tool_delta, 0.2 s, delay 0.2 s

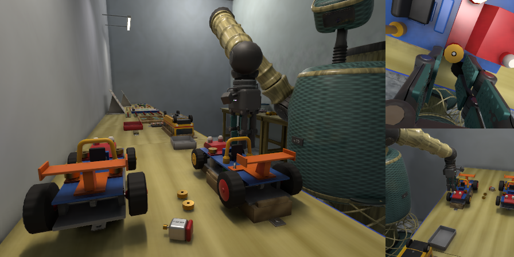R 143 144 590, 0 100 0, -38 0 92, 29. Camera 246, 0 18 98, 100 0 0

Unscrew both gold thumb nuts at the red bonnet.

R501500478500500519512
